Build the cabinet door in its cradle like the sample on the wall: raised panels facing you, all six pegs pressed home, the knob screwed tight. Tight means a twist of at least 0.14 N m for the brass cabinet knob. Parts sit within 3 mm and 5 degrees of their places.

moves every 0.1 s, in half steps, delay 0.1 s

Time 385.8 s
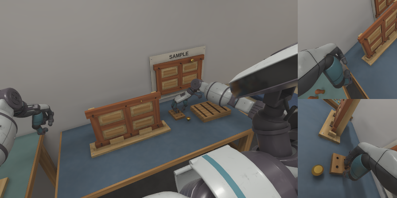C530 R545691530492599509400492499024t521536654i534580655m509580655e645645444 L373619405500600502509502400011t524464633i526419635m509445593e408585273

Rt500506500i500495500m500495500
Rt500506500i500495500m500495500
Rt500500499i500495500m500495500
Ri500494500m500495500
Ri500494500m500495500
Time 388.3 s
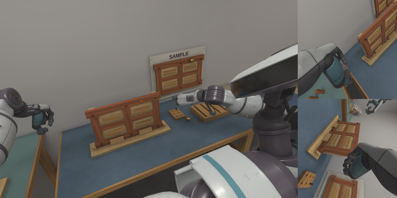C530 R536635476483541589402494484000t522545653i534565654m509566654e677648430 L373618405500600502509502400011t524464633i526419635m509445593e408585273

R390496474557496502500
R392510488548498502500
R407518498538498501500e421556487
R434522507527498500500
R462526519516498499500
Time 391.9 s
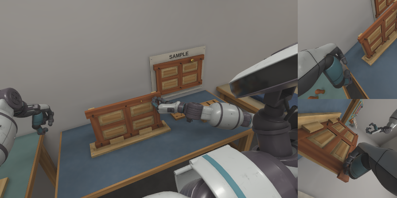C530 R502635481458494591409501458000t522545653i534565654m509566654e659658432 L373619405500600501509502400011t524464633i526419635m509445593e408585273

hold
hold
Rm500500499
Rt500498500i500505500m500505500
Rt499494500i501512501m500510500
Rt499494501i500512501m500511501
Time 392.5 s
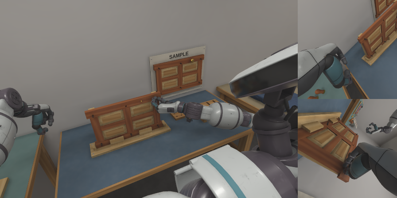C530 R502635481458494591409501458001t522545653i534565654m509567654e659658433 L373619405500600501509502400011t524464633i526419635m509445593e408585273

Ri500508500
hold
hold
hold
R502498487498502499500
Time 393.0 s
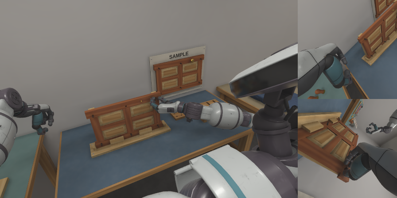C530 R502635481458494591409501458018t521539654i534578654m509578655e659658433 L373619405500600501509502400011t524464633i526419635m509445593e408585273

R505498464496502498500
R497496456493504496500
R485494472490504497500
R479492489490504497500
hold
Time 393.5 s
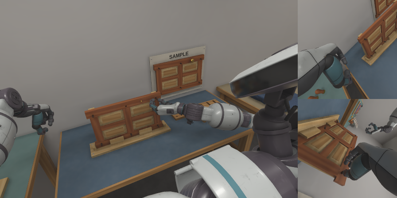C530 R501635474461499592408500461019t521539654i534578654m509578655e657658433 L373618405500600502509502400011t524464633i526419635m509445593e408585273

hold
R502502501
hold
R499502502
R495504506
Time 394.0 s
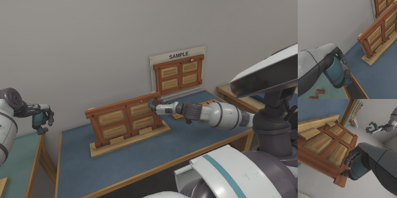C530 R500635474461501592408501461019t521539654i534578654m509578655e655658434 L373618405500600501509502400011t524464633i526419635m509445593e408585273

R491504513
R493502519
R494500521
R493500528
R490502529t501499500
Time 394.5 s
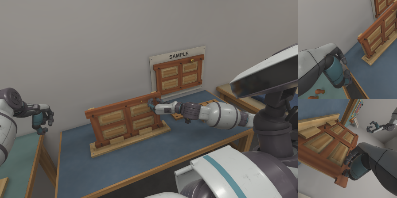C530 R499635476461501592408500461018t521539653i534578654m509578655e654658434 L373618405500600502509502400011t524464633i526419635m509445593e408585273

hold
Rt500498500
Rt500498501
Rt500498501
hold
hold
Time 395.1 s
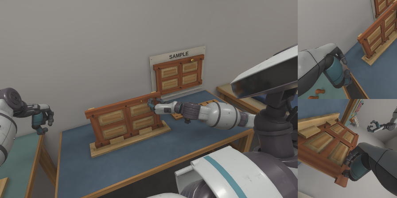C530 R499635476462501593407500462018t521539652i534578654m509578655e653658434 L373618405499600502509502400011t524464633i526419635m509445593e408585273

Rt500495501i500503500m500503499
Rt500494501
R495502520t500494502i500502500m500502500
R499500506t500494502
R506500492t500494502
R511500479t500494502
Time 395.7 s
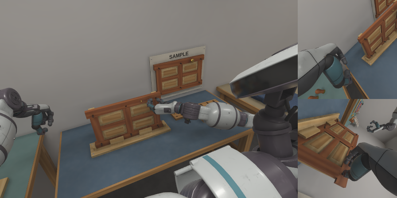C530 R499635476462501593407500462023t522537653i534580654m509580655e653658434 L373618405500600502509502400011t524464633i526419635m509445593e408585273

R524498465497500501500e522498496
R539496459492504503500t500502499e530502490
R560496470479512505500t500504499
R584496488467520508500
R599498507459526511500
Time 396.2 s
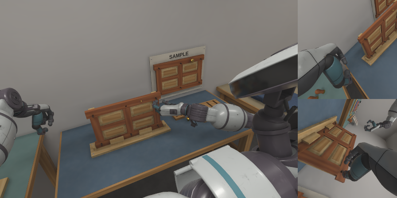C530 R509635468467510594406495467025t522535654i534580654m509580655e659659432 L373619405500600502509502400011t524464633i526419635m509445593e408585273

R605502519453528512500
R594512536449530512500
R576522554449532512500e523490494
R551534577449534512500e501494503
R529546598449534512500
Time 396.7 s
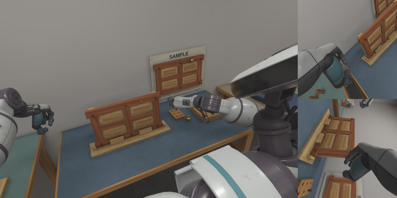C530 R533639477487547587403477498024t522535654i534580654m509580655e671658428 L373618405500600502509502400011t524464633i526419635m509445593e408585273

R516552611447532512500
R512558615446530513500
R510556619449532512500
R510558619451532513500
R508558618451530513500
